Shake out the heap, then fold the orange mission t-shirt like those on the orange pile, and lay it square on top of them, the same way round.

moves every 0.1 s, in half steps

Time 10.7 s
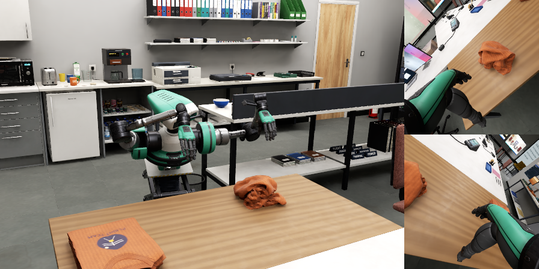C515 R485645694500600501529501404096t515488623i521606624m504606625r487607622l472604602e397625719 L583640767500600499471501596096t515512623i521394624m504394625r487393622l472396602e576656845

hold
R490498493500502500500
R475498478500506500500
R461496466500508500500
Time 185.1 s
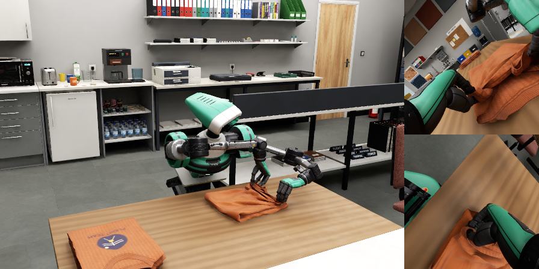C515 R568694720452585477576553536000t515536624i522550626m503551626r488547622l472549609e497633687 L592692674452584477576553536000t515464624i521451625m505452626r487453622l473451609e629673772

R503506504487500525500e548504529 L502506496490500524500
R503506504489500521500e544518523 L499506497490500524500
R504504502493500514500
R502498501
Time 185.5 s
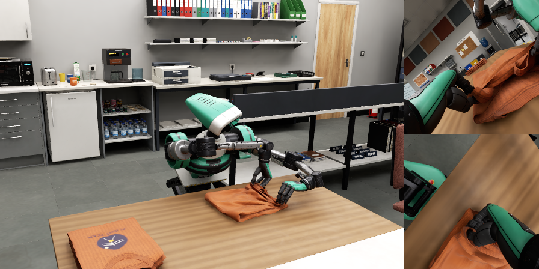C515 R568695720440575471567567532000t515536624i522550626m503551625r488547622l472549609e505635692 L592693673440575471567567533000t515464624i521451625m505452626r487453622l473451609e628678773

L499498502
L499500502500500500500
hold
hold
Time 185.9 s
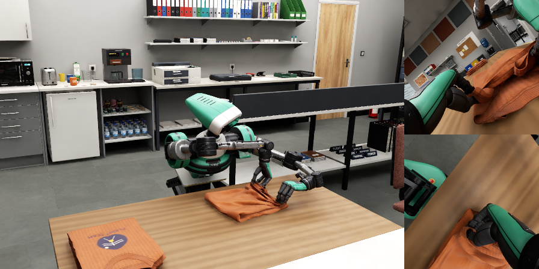C515 R568695720440574471567567532000t515536624i522550626m503551625r488547622l472549609e505635692 L592693673440575471567567532000t515464624i521451625m505452626r487453622l473451609e628678773

hold
Rt504533484i497481491m502491495r499502500l499501500 Lt504469486i498517492m500508495r500498500l499498500
Rt502516493i499498498m501502498r499508501l499506501 Lt502485494i499500499m499497498r499490501l498492501
Rt500496499i499513500m501514500r499520502l499517501 Lt500505500i500487501m498484500r499485500l498484501
Rt500488501i499517500m501512500r500514500l500518500 Lt500512501i500482500m498479502r500484500l500484500
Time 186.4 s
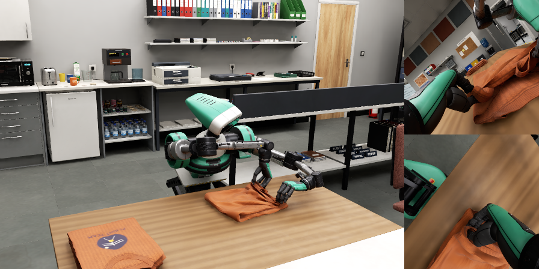C515 R568695720440574471567567532003t515538623i521555626m503557625r487557623l471557610e505635692 L592693673440575471567567532001t515462623i521446626m505445625r487444622l471442610e628678773

Rt500485501i499517499m501515500r501508499 Lt500516502i500482500m499483500r501490499
Rt500491501i500509500m500508500r501506499l501507499 Lt500509501i500490499m500493499r501492500l501493499
Ri500502500m500504500 Li500497500m500499499l501495499
Li500501500r500497500
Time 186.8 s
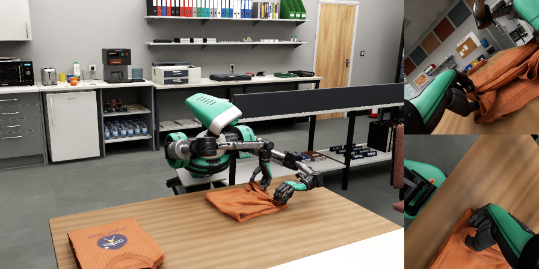C515 R568695720440574471567567532031t515524624i521570625m504570625r488568622l472571609e505635692 L592693673440575471567567532031t515476624i521430625m504430625r488432622l472430609e628678773

R505496503503500495500t500501500m500499500 L505496503502500496500m500501500
R516488508508500484500 L516488508505500487500
R523484512512500477500 L525482513508500480500
R527482514514500473500 L528480515510500476500t500499500
